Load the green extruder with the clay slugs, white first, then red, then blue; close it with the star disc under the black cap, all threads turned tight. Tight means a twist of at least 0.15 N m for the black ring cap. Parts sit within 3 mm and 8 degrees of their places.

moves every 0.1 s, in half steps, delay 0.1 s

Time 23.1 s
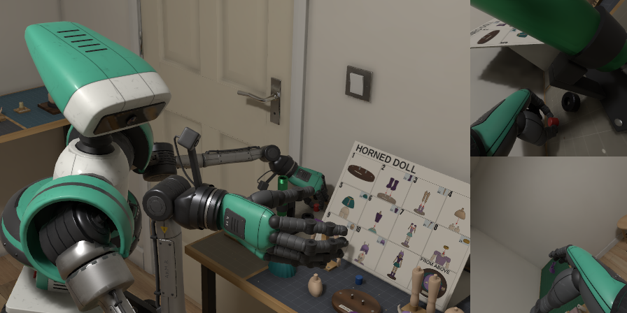C525 R526617459596503526526505404096t515488623i521606624m504606625r487607622l472604602e468699467 L558747706534589531417513554006t515470624i516442626m507456572r490460564l479461557e444698679

L497432497m500500497r500500497l500500498
L492416493m500500497r500500497l500500498
L480408481500496500500m500500497r500500497l500500498
L465410467500492500500
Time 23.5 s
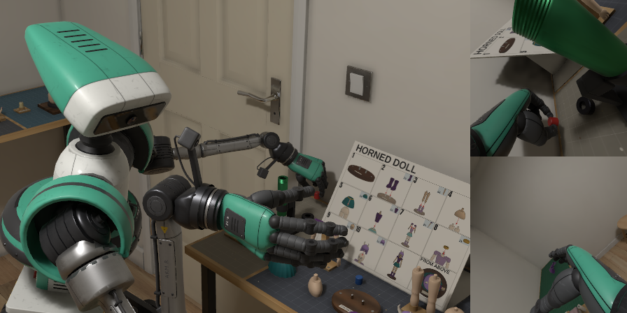C525 R526617459596503526526505404096t515488623i521606624m504606625r487607622l472604602e468699467 L557731705534589531417513554005t515469624i516442626m507456568r490460560l479460555e439692685

L455418455498490501500t502488497m500500497r500499498l500499498
L446424445498490501500
L442430441500488500500m500500497r499499498l500499498
L442434441500488500500
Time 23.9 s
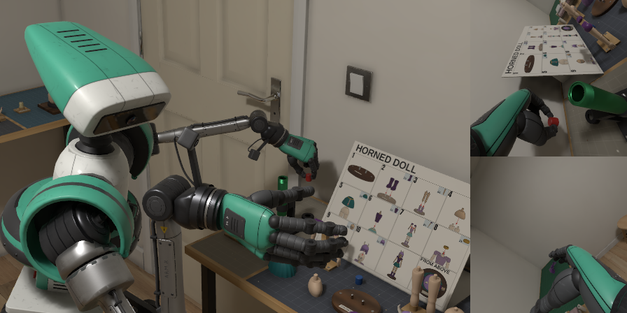C525 R526617459596503526526505404096t515488623i521606624m504606625r487607622l472604602e468699467 L546714695532589534413513547006t515470624i516442626m507456565r491460558l479459553e427685690

L441436443499488503500
L442440445499488503500m500499499r500498499l500499499
L446454450498490501500
L455472459498492501500
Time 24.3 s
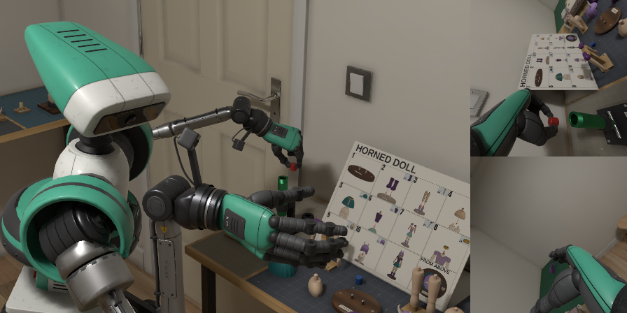C525 R526617459596503526526505404096t515488623i521606624m504606625r487607622l472604602e468699467 L536702684529589536410513541006t515470624i516442626m507456563r490459556l478459551e422687689

L473502475499492503500
L490526492
L499524498501498502500
hold
